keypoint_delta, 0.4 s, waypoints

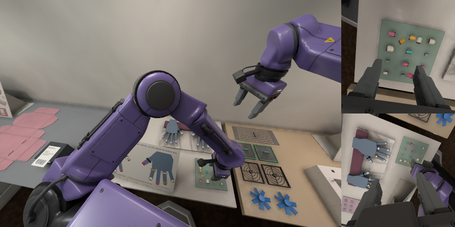R 266 282 293, 0 100 0, 37 0 -93, 60. L 206 591 173, -1 100 0, 12 0 99, 54. Base. Camera 706, 0 73 69, 100 0 0

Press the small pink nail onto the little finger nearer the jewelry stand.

R499501502 L541559551497500468505499530 B500500500
